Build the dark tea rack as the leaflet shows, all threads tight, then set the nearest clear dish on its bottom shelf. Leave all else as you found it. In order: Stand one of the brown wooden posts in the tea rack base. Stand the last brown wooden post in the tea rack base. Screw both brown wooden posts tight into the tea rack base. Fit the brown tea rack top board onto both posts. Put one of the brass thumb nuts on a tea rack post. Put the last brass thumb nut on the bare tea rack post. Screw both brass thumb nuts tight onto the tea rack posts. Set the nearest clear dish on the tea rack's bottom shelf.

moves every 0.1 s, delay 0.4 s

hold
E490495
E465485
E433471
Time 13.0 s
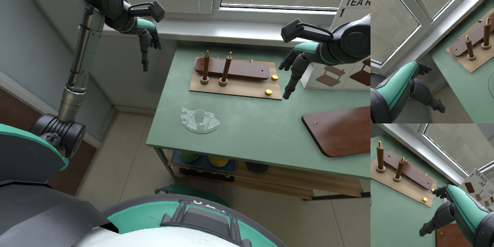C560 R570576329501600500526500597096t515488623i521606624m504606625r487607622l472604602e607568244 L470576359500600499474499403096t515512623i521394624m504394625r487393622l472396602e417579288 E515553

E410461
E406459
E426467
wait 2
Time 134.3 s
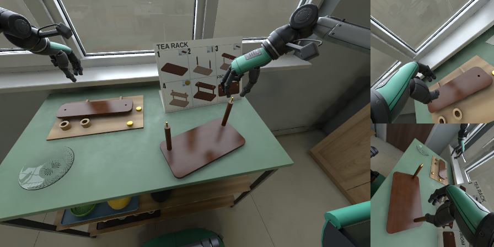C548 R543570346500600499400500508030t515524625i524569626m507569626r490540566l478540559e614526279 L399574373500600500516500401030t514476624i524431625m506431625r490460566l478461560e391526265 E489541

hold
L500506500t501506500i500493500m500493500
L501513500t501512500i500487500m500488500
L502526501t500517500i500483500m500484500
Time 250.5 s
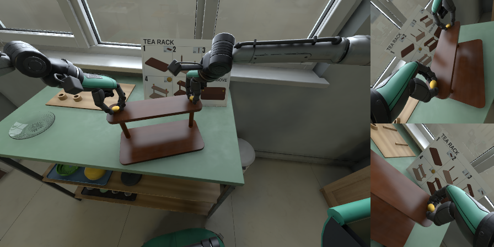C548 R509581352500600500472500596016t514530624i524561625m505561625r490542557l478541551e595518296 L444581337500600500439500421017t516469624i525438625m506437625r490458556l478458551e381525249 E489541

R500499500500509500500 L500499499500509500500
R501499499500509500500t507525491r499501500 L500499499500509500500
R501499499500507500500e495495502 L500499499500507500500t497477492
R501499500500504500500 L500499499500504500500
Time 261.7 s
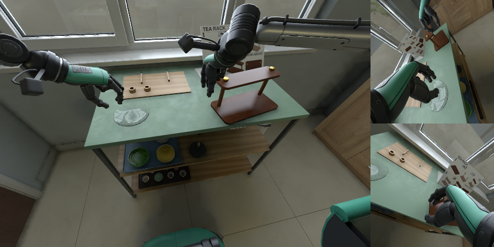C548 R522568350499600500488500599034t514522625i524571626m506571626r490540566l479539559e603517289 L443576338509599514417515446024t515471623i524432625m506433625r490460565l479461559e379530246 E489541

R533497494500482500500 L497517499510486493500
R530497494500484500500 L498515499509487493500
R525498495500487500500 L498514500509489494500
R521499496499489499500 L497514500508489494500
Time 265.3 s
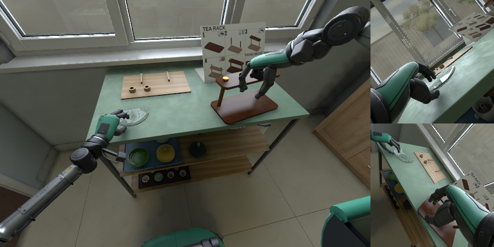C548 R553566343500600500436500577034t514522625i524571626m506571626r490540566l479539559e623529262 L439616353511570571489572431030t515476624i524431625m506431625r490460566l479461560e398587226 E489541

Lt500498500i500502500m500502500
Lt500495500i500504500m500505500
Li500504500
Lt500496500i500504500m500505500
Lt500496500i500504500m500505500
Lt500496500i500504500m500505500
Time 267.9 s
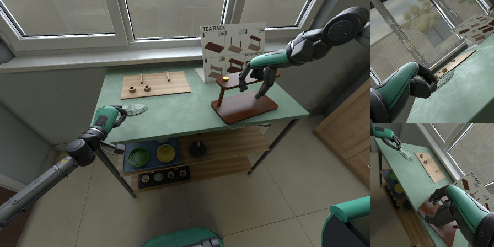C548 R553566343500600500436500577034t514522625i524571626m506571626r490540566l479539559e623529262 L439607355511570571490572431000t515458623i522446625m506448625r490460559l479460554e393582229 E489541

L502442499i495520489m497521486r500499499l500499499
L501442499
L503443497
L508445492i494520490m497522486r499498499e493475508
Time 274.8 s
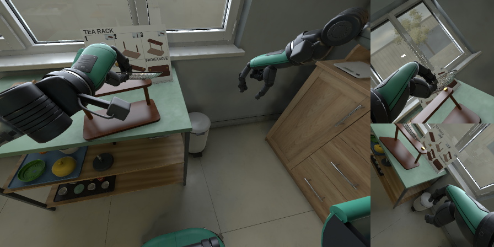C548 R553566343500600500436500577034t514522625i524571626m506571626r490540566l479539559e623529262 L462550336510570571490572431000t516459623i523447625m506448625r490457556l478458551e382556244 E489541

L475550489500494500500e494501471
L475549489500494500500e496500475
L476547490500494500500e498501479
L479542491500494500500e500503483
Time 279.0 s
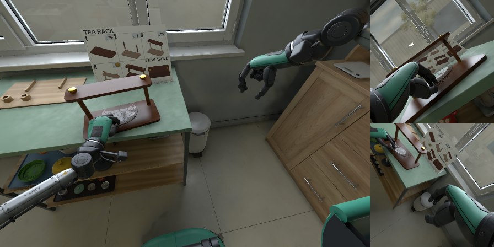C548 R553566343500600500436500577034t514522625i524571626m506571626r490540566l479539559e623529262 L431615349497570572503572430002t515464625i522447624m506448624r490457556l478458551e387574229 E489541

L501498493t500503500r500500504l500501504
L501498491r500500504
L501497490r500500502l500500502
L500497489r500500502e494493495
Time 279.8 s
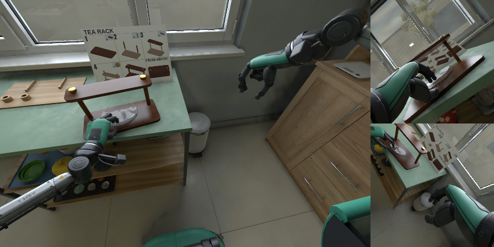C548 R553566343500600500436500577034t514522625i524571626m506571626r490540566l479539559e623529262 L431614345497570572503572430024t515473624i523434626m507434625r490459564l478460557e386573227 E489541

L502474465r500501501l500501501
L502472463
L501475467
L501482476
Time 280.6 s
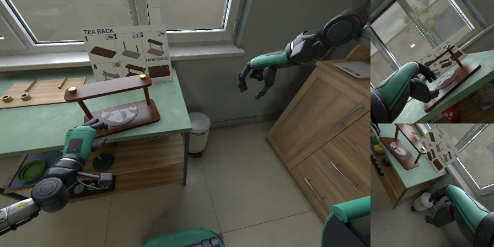C548 R553566343500600500436500577034t514522625i524571626m506571626r490540566l479539559e623529262 L432599324497570572503572430024t515473624i523434626m507434625r490460566l478461560e377558215 E489541

hold
hold
hold
hold
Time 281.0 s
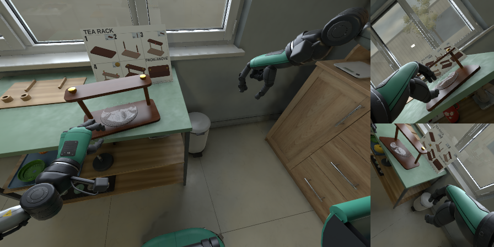C548 R553566343500600500436500577034t514522625i524571626m506571626r490540566l479539559e623529262 L432597321497570572503572430024t515473624i523434626m507434625r490460566l478461560e376554213 E489541

hold
hold
hold
hold
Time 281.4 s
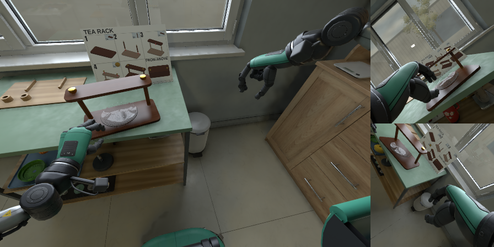C548 R553566343500600500436500577034t514522625i524571626m506571626r490540566l479539559e623529262 L432597321497570572503572430024t515473624i523434626m507434625r490460566l478461560e376554213 E489541

hold
hold
hold
hold
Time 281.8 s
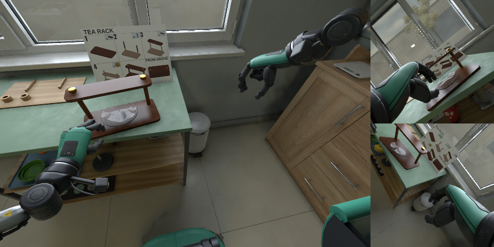C548 R553566343500600500436500577034t514522625i524571626m506571626r490540566l479539559e623529262 L432597321497570572503572430024t515473624i523434626m507434625r490460566l478461560e376554213 E489541

done
